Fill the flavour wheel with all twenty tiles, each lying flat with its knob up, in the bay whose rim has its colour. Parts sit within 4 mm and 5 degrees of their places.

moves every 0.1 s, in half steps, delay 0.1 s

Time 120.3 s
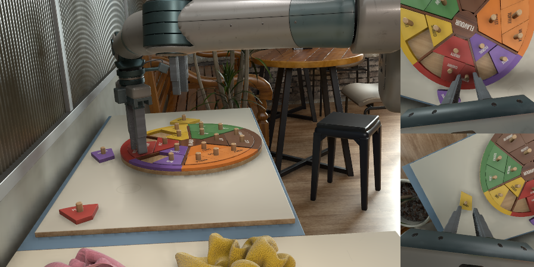C517 R479580632500600500451500413036e563514653 L455599551501600499548499412036e487515474

L490444502498506504500
L470434509493518514500
L445440518491532524500
L415462526488544536500
L394484533488550542500e521488567
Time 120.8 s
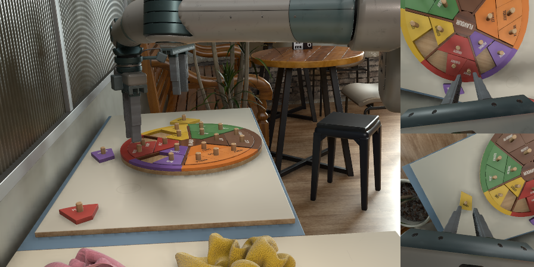C517 R479580632500600500451500413036e563514653 L452592552497600497543499410036e488510477

L392508533490546540500e519512565
L405520530493538534500e517526559
L431530521497526524500e512536543
L457532512e511532528
L478522505
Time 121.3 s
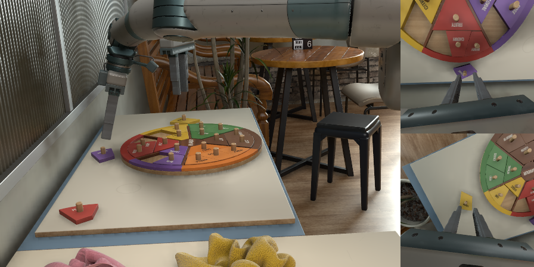C517 R479580632500600500451500413036e563513652 L432591559471596495514499401036e492511488

hold
L498502500
hold
hold
hold
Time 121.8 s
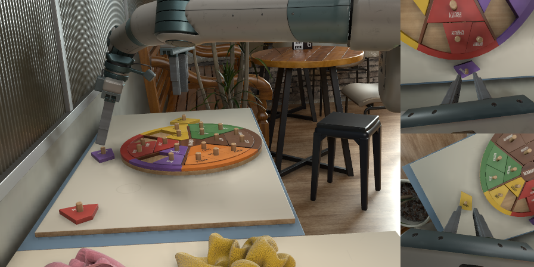C517 R480580632500600500451500413036e563514653 L428594560468595496511500401036e492513490

L502498498500502500500
L502504498
L502514498
L502522498502502502500
L502526496
L502524496
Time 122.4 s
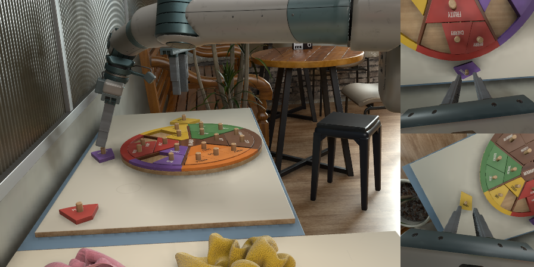C517 R479580632500600500451500413036e563514653 L428596560468595496510499401036e492514490

L502520496500500500500
L502516498
L502510498
L502506498
hold
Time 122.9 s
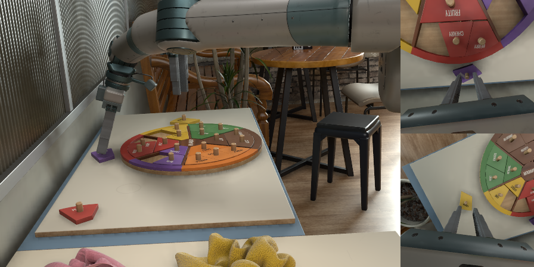C517 R479580632500600500451500413036e563514653 L428601560468595497510500400036e492516490

hold
hold
L502498496500500500464
hold
hold
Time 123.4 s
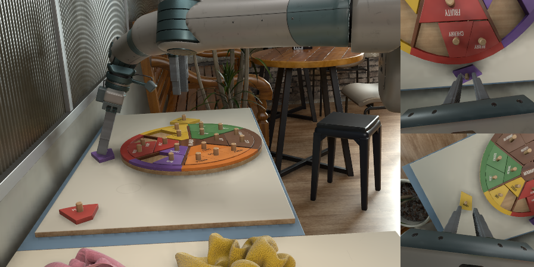C517 R479580632500600500451500413036e563514653 L428601560468595497510500400015e492517490

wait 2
R502500496 L502496498
R502502498500502500500 L502490498
R502508498 L504468496500496500500
R504510500500504500500 L508444494500490500500
R504514498500504500500 L521426487500470500500
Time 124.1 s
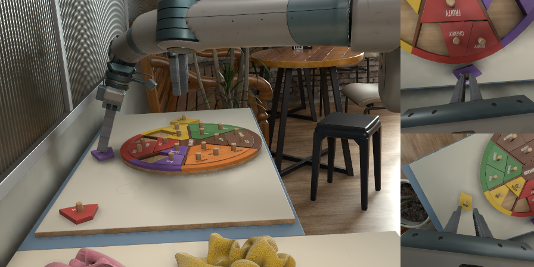C517 R479581632500600500451500413036e563514653 L428599560468595496510500401012e492516490

R504516498500506500500 L535422480500450500500
R504516498500506500500 L551438468500424500500
R502518500500506500500 L562456463500404500500
R502516500 L570476457500390500500
R502516500500506500500 L574488455500384500500
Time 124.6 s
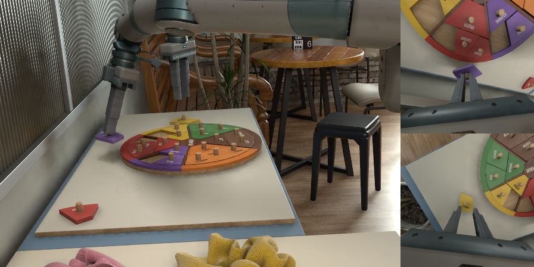C517 R480585633500600500447500415036e563516653 L436587555472595484551500414012e493507490

R504514500 L576494455500382500500
R504512500500506500500 L576496455500382500500
R504508500500506500500 L578498455500382500500
R504504498 L578498455500382500500
R504508498500506500500 L578500455500388498500
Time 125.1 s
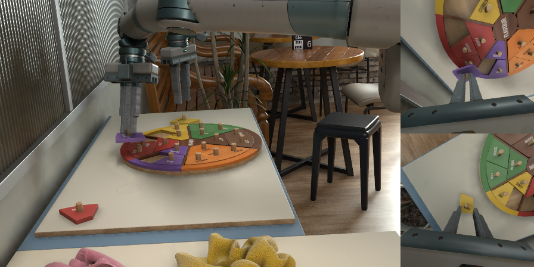C517 R480588633500600499444500417036e563518653 L451586547492595469597501477012e494507492

R504512498 L576500457500398498500
R504522500 L568504461498418498500
R502526500500502502500 L558510466498438498500
R502532500 L541518476498460498500
R502532498 L527524483500478500500
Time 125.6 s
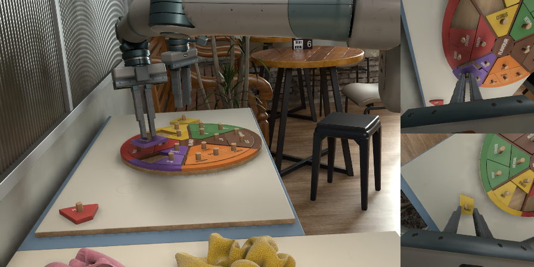C517 R481591633500600499442499418036e564519653 L464588540511595470593500536012e490508484

R502524498 L514520491
L506512494500496500500
hold
hold
L502498498
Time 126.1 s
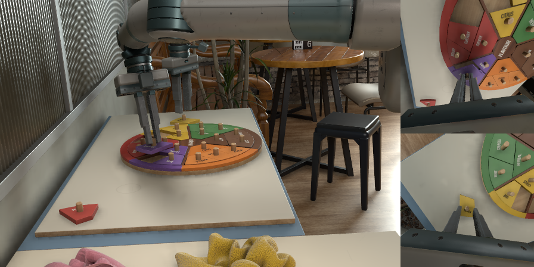C517 R481595633500600499442499418036e564522653 L466591539514594470591500542012e489510481

hold
R502498498 L502500498
R502508498502502498500 L500510498
R502518498 L500522498502500500500
R502524498 L500530498
R500526498502500500500 L500530498
R502522498 L502524498
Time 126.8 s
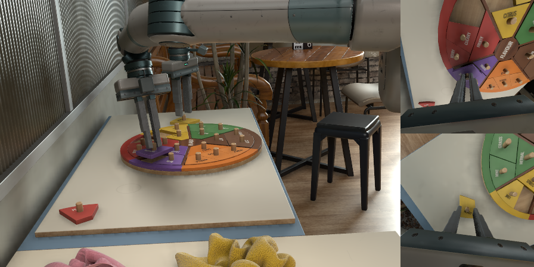C517 R481598634501600500441500419036e563523653 L466594539514595471591500542012e489512481

R502518498 L502520498
R502512496 L502514496500500502500
R500508498 L502510498
R500504498
hold
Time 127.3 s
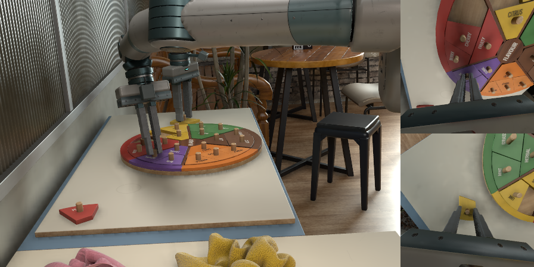C517 R481602634500600500442500419036e563525652 L466598539513595471591500542012e489514482

L502500498
hold
hold
R502498498500500500464 L500500498500500500524
hold
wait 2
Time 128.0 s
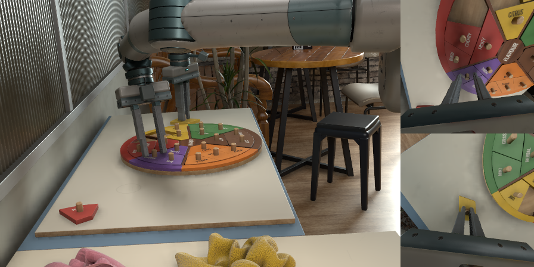C517 R481602634500600500442500419012e563525652 L466598539514595471591500542036e489515482

R502496498 L502496498
R502494498 L502492498
R500478496 L502478494502500502500
R498454492 L500454490
R495432480500502500500 L491440472506496502500
R490422464500506500500 L478438447510492504500
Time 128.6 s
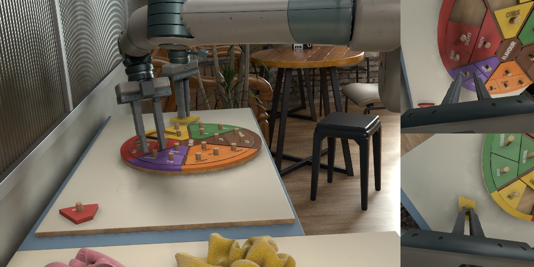C517 R480599633500600500442500419012e563524653 L466595538513595471591501542036e489513481

R483428441500510500500 L462454412518488509500e477464383
R473442423500514500500 L445474381524484511500e479470343
R470460409500516500500 L434486361527480513500
R468476401500518500500 L430496351527478515500
R468488399500518500500 L431496347527478515500
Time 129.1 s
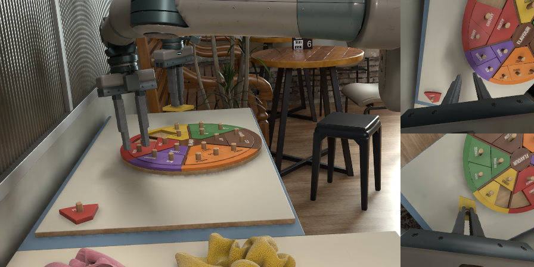C517 R476587621500600500435500424012e558518649 L456588519508598485586501551036e486505456

R468496399500518500500 L431498347527478517500
R468498399500516500500 L429500347527480517500
R466498398500516502500 L427508345525480519500
R468502405500514502500 L432516355521482517500
R474512417498512502500 L442524371515486513500
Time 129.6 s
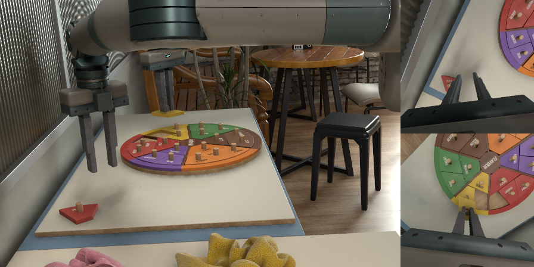C517 R469586601500600501427501432012e547518639 L442589489497600503578500563036e490506420

R481522435 L454530402510492508500e527520433
R488528457 L471534435506496506500e514520465
R493526478 L484526463
L495516482
hold
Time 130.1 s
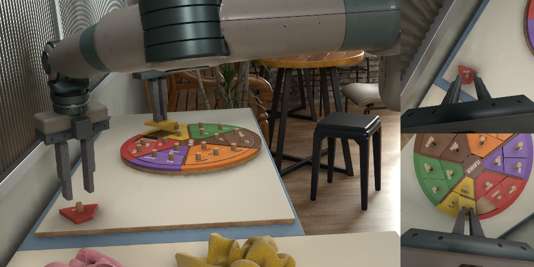C517 R466591590500600500424500435012e541520631 L434594473492599510575500566036e496511404

R502500498
hold
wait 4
R504498504 L502496504
hold
L502496504500498500500
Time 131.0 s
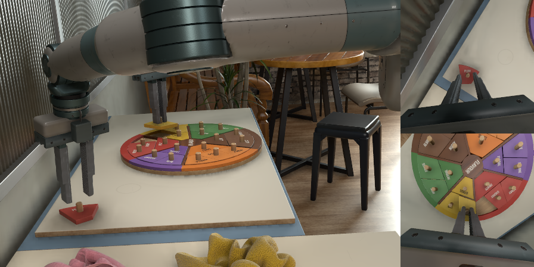C517 R466591590500600500424500435012e541521631 L434595472491599510575500566036e496511403

hold
hold
hold
R502512502499502512500
R500524502499502522500
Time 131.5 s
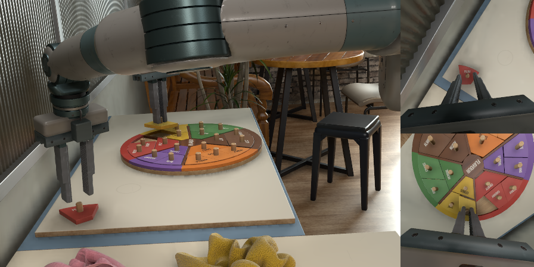C517 R466591590500600500424499435012e541521631 L434595473492599510574500567036e496511404

R502530502499502522500 L504498502
R502526502 L504500502
R506516500 L502508500
R510510500 L502518500498502500500
R508506500500500496500 L502524500
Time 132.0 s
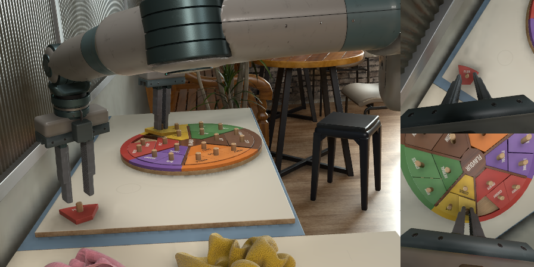C517 R466597590489599499424491436012e545524636 L434596473492599509574500567036e496511404

R506506500500500490500 L502524500
R502510500501500482500 L502522500500500500500
R500510500503500480500 L502520500
R500510500 L502514500
R498506500 L502508500
